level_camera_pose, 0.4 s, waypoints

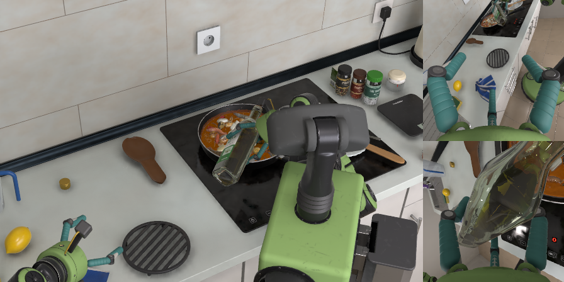R 99 1243 1451, -71 71 6, 49 42 76, 86. L -220 1054 928, 40 39 83, 92 -13 -38, 102. Camera 1376, 1 64 77, 100 -1 0
R525811613429571506549542576086 L445764482540539583592487462102

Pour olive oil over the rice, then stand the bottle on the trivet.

R526809613433573516551529581076 L445763482
